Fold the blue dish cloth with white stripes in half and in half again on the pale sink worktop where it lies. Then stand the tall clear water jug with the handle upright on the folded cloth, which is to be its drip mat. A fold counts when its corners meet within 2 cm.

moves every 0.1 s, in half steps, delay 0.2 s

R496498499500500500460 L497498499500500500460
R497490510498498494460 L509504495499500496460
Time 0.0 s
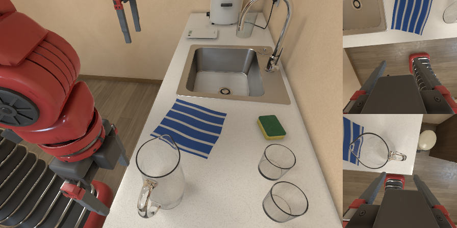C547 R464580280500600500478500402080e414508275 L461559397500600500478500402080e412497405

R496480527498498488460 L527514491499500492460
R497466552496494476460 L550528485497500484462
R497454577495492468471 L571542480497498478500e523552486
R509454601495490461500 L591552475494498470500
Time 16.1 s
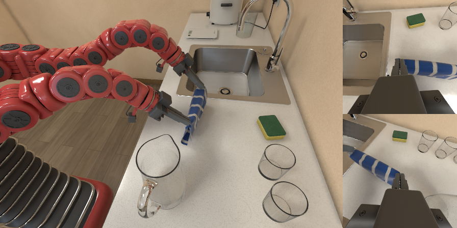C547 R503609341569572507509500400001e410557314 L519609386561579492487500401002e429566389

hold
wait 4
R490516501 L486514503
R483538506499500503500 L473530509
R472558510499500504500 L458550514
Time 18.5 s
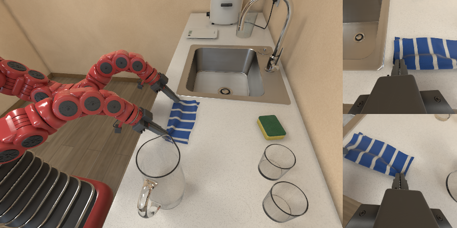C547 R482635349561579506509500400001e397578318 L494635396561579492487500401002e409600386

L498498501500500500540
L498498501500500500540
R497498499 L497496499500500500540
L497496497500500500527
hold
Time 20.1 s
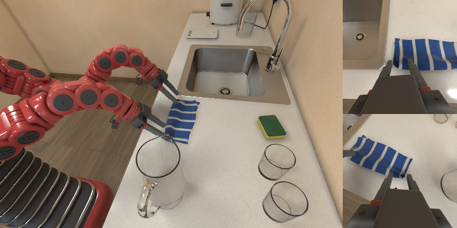C547 R481627349559581507511500401040e398573317 L493629395558581492486500401044e411595387

R476368455502476493500e485486505 L502488457501508504500
R476370447501474491500e492472488 L502490451502508506500
R472374442501470491500e500462470 L502490442502510506500
R469376434501468491500 L503488434500512506500
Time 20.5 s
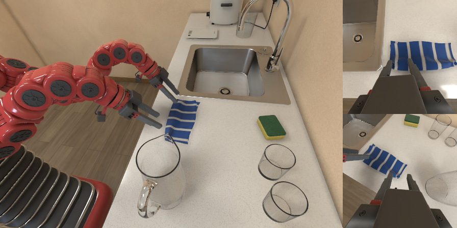C547 R478607344560579514522501402040e393571317 L494626390555583491483500401044e414592384

R468376431502468493500 L503488429500512506500
R469390422502466493500 L505486433500512506500
R477414407502462493500 L504486437502510506500
R486448391502462495500 L503486448501510504500
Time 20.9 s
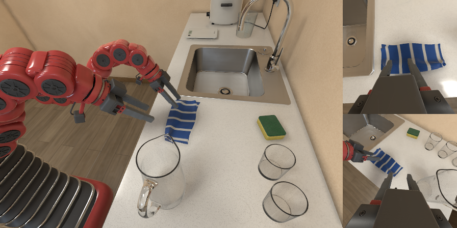C547 R474588334560576525537501407040e393565312 L494625381552585488477500403044e416589380

R493482380501462497500 L501490460
R499502386501466497500e520496335 L500492470501506502500
R501512403501472497500 L499494479
R500508430501480497500 L499494485
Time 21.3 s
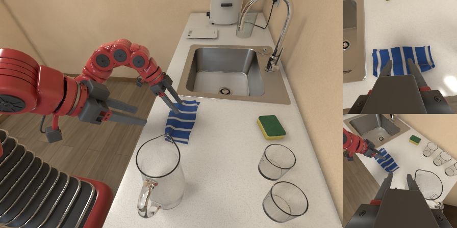C547 R471577319556574537555500416040e397560293 L495623372549586486472500404044e418586375

R497504459 L497496492
hold
L498498501
R497498499
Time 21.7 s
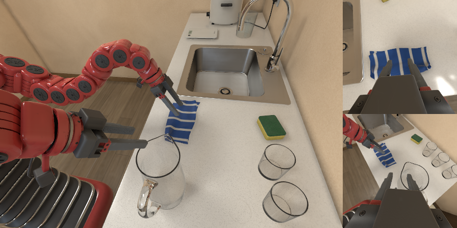C547 R472579306552573544565500424040e398560275 L496623369548587486471500404044e419585374

hold
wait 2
R499498503
L498498501
R501498502
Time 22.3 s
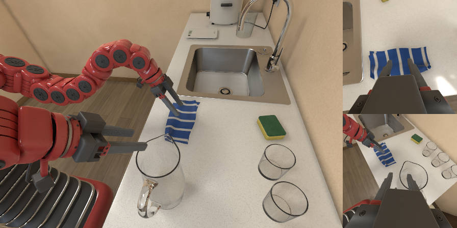C547 R472580305552573545565500424040e398560274 L496623369548587486471500404044e419585374

hold
R498496501
hold
hold
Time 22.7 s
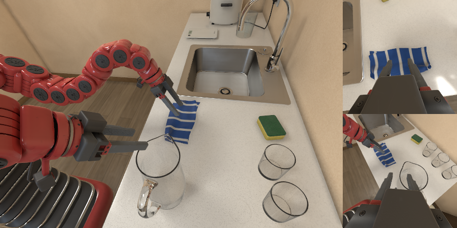C547 R472580306552573545565500424040e399560274 L496623370548587486471500404044e419585374

L508518499
L516538499500498500500
L523558499
L520566497
L515560499
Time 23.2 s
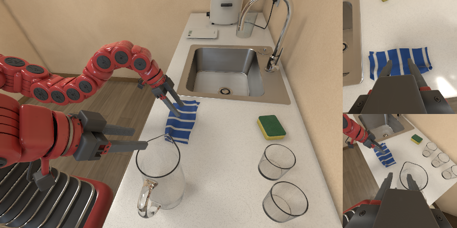C547 R472579306552573545565500424040e399560274 L497625370548587486471500404044e419586375

L506554498
L502534499
hold
hold
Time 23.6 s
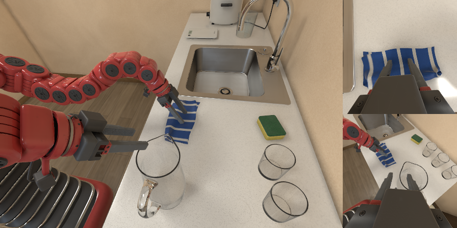C547 R472579306552573545565500424040e399560274 L500635369547587486472500404044e420590375

hold
hold
L497502499500500500492
hold
L497502499500500500492
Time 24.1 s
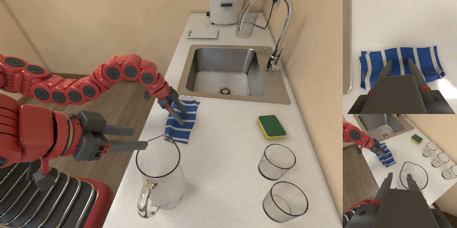C547 R472579306552573545565500424040e399560274 L500637369548586486472500404044e419591375

L497502499501500502492
hold
L497502499501500502492
L497502499500500500492
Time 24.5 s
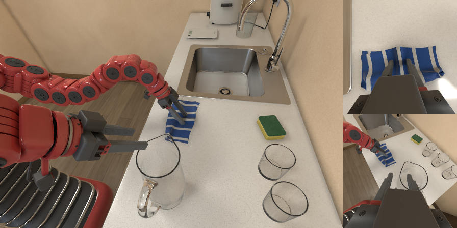C547 R472579306552573545565500424040e399560274 L500637369548586486472500404036e419591375

hold
L497502499500500500492
hold
L497502499501500502494
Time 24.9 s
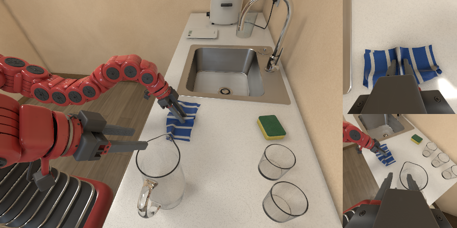C547 R472579306552573545565500424040e399560274 L500637369548586486472500404021e419591375

hold
L498502501500500500497
L498502501500500500500
hold
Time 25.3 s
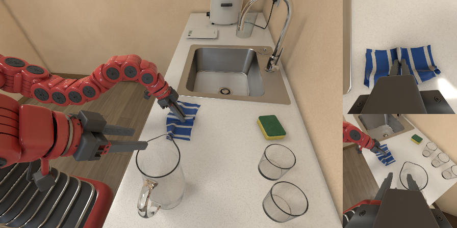C547 R472579306552573545565500424040e399560274 L500637369548587486472500404008e419591375

hold
L498502501501500502497
hold
hold
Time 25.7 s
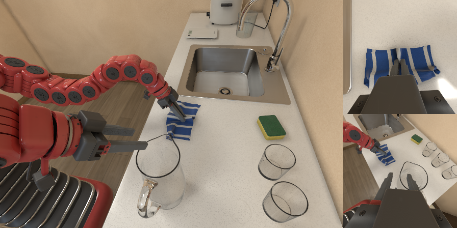C547 R472579306552573545565500424040e399560274 L500637369548586486472500404006e419591375

L497502499500500500500
L497502499500500500497
hold
hold
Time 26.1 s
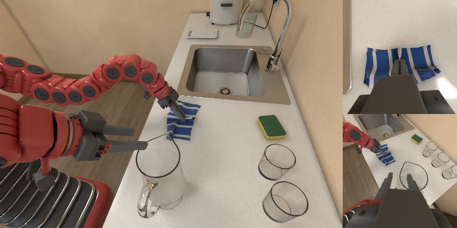C547 R472579306552573545565500424040e399560274 L500637369548587486472500404003e419591375

hold
L492482490496500501500
L482460479491500503500
L473430463483500506500
L462408450477500508500
L455398435473500509500
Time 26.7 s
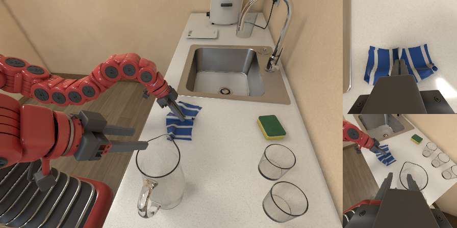C547 R472580306552573545565500424040e399560274 L499634368548586484472497404003e419591375

L451396424472500510500
L449406412472502510500e490442478
L450418409473502509500e481440470
L455432416477502508500e477446470
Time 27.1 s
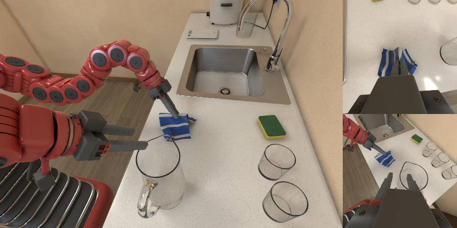C547 R472579306552573545565500424040e399560274 L492619358545585472473483405003e418585373

L463444434481502506500e477458482
L475464458e487472494
L486480477e494484502
hold
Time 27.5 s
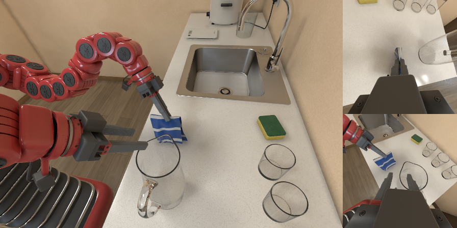C547 R472579306552573545565500424040e399560274 L486609345541583462473471408003e415576368

hold
hold
hold
hold
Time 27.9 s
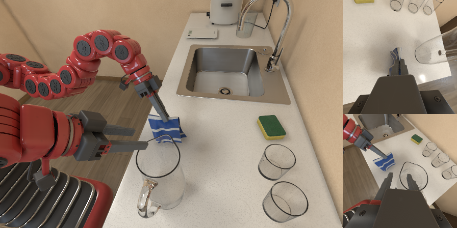C547 R472579306552573545565500424040e399560274 L485608344540583461473469409003e414574368

hold
hold
hold
hold
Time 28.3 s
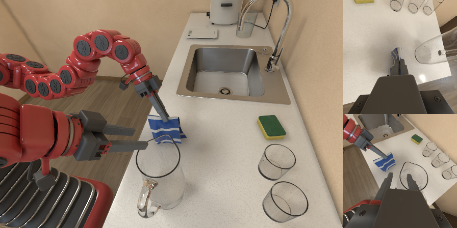C547 R472579306552573545565500424040e399560274 L485608344540583460473469409003e414574368

hold
hold
hold
hold
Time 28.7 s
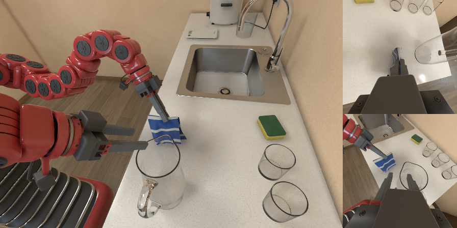C547 R472579306552573545565500424040e399560274 L485608344540583460473469409003e414574368

hold
hold
hold
hold
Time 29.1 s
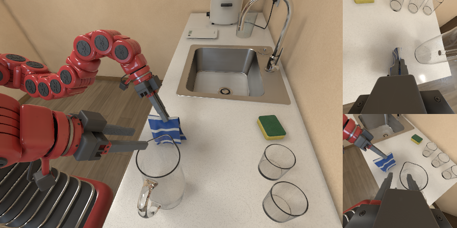C547 R472579306552573545565500424040e399560274 L485608344540583460473469409003e414574368

hold
hold
hold
hold
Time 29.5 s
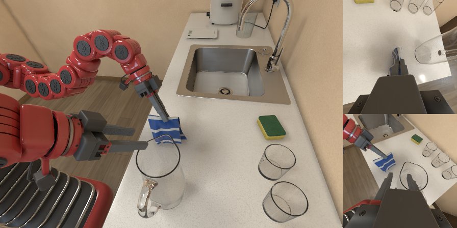C547 R472579306552573545565500424040e399560274 L485608344540583460473469409003e414574368

L500502506492500501500
L503506516484500503500
L507516532477500506500
L511526545473500507500
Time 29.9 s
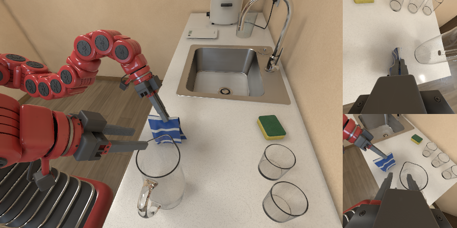C547 R472579306552573545565500424040e399560274 L485608344540582459473468409003e414575368

L512544559477500506500e503516613
L514562565483500506500e501520603
L516572571e503522590
L515578569492498501500e504528579
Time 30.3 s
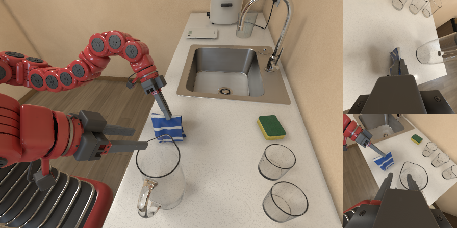C547 R472579306552573545565500424040e399560274 L487613351537578449474456414003e416577382

L518578570494498500500
L518574572494500500500
L518558576494500502500
L520542578494500502500
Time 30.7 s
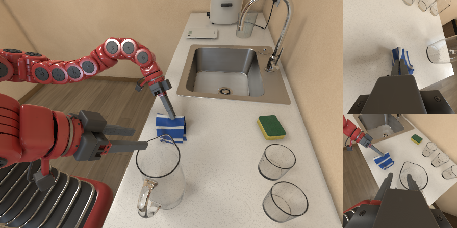C547 R472579306552573545565500424040e399560274 L490626361536576446475452416003e416581395

L516528573492498503500
L518516564494498500500
L510508541
L505500521
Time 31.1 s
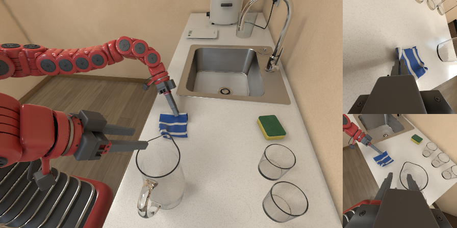C547 R472579306552573545565500424040e399560274 L493634373535574443476448418003e419579407

hold
hold
R497498499 L496498499
hold
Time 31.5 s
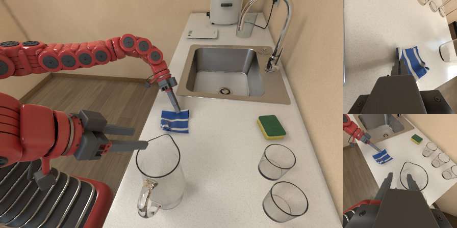C547 R472579306552573545565500424040e399560274 L495634377535574442476448418003e421577411

hold
hold
hold
hold
R497498499 L496498499498500501515
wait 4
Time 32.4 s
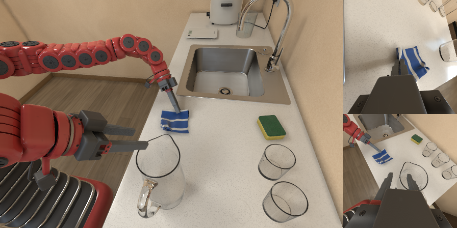C547 R472580306552573545565500424040e399560274 L495635378535574442476447419006e421577411

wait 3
L492486507
L482466523502500499500
L477446550506498500500
L473432581514496504500
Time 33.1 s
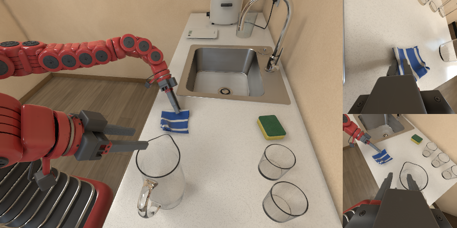C547 R472580306552573545565500424040e399560274 L494635378535573442476447419018e421577411

L475428606522494507500e491430543
L481426625529494509500e503400547
L484430634533492510500e506382549
L488430637535492511500e513370538
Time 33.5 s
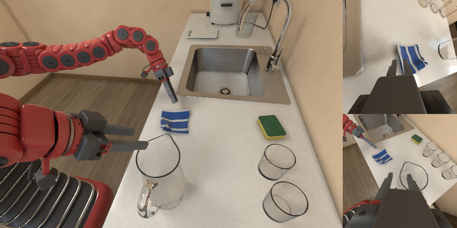C547 R472579306552573545565500424040e399560274 L491626388535577447478451415018e418574416

Re503500497 L488436627533492510500e515374525
L489444605529494509500e517396511
L492456575521494506500e515428501
L495474540
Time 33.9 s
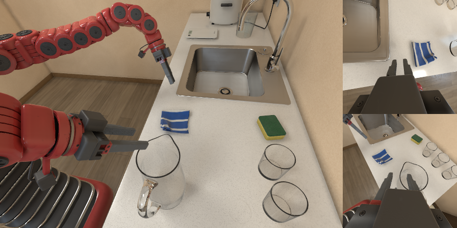C547 R472580306552573545565500424040e399560274 L489616409532587463484466407018e419556423

hold
hold
L495498498
hold
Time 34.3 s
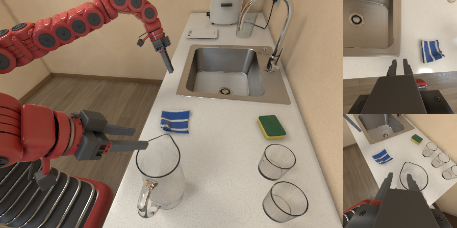C547 R472580306552573545565500424040e399560274 L489611419531591471487474404018e420547424

hold
R503518503499494503500e504494480
R511538509497490503500e507492470
R517558511496488506500
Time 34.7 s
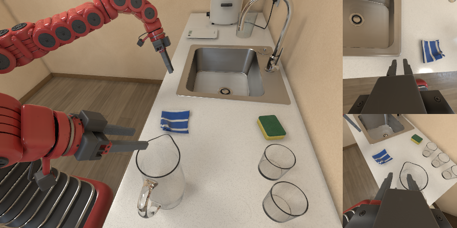C547 R472580306552573545565500424040e399560274 L489611419531591471487474404018e420547424

R519564513497490503500
R517560513
R515550514
R508536510
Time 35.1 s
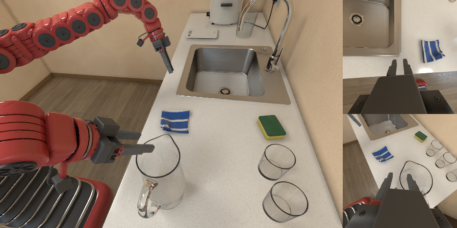C547 R475587308547575546570500428040e400560271 L489611419531591471488474404018e420547424

hold
hold
hold
hold
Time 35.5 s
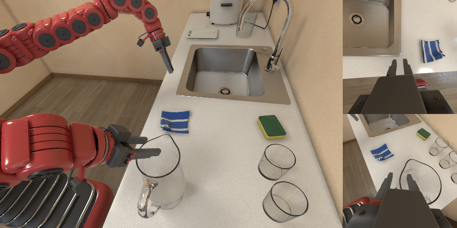C547 R477594310546575546570500429040e400563272 L489611419531591471487474404018e420547424

hold
hold
hold
R497496497
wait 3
R497498499500500500460
hold
hold
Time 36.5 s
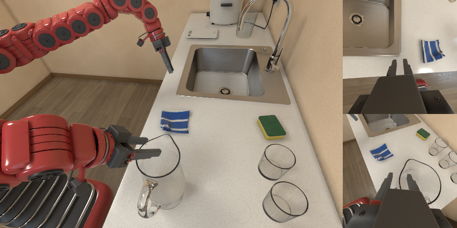C547 R477594310547575546570500429040e400563272 L489611419531591471487474404018e420547424

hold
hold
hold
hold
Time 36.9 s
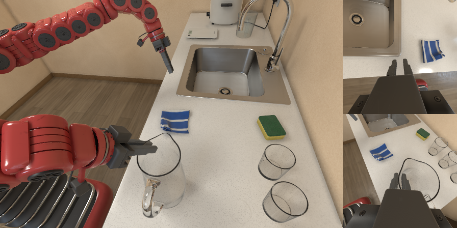C547 R477594309547575546570500429009e400563271 L489611419531591471487474404018e420547424

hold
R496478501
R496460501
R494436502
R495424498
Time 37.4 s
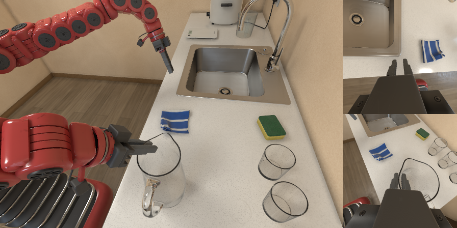C547 R477593309547576545570499429009e400563272 L489611419531591471487474404018e420547424

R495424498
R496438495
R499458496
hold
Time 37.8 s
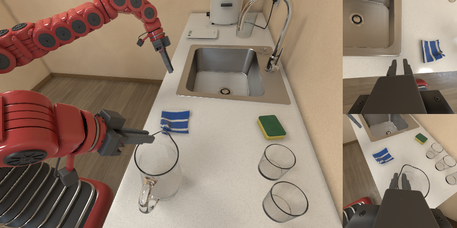C547 R477582310547575546570500429011e402556270 L489611419531591471487474404018e420547424

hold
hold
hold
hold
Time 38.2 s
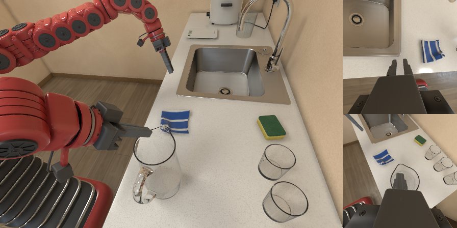C547 R477579310547575546570500429000e403551269 L489611419531591471487474404018e420547424

R497498499500500500540
hold
hold
hold
hold
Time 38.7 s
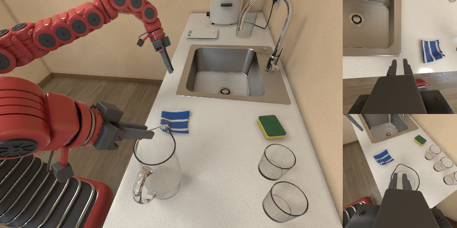C547 R477579310547575546570500429021e403551269 L489611419531591471487474404018e420547424

hold
R487500500
R465504508501496497500e477520506
R455516517
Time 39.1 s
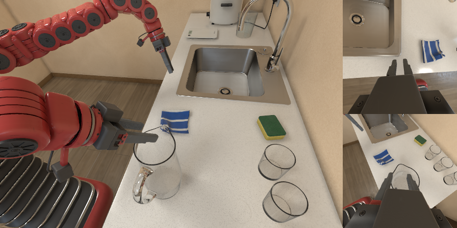C547 R477579310547576546570500429040e403551269 L489611419531591471487474404018e420547424

R460532526503494497500e472552535
R479550531e488564551
R498560530e502562550
R508562525
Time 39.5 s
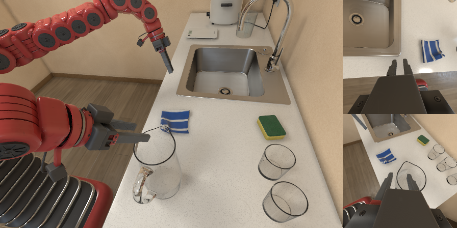C547 R472582312547574548572500430040e399556271 L489611419531591471487474404018e420547424

R513558519
R509546514
hold
R501510504
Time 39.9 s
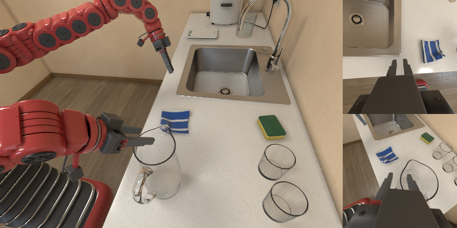C547 R473592316546574549572500431040e399565278 L489611419531591471487474404018e420547423

hold
hold
R497498499
R497498499500500500460
hold
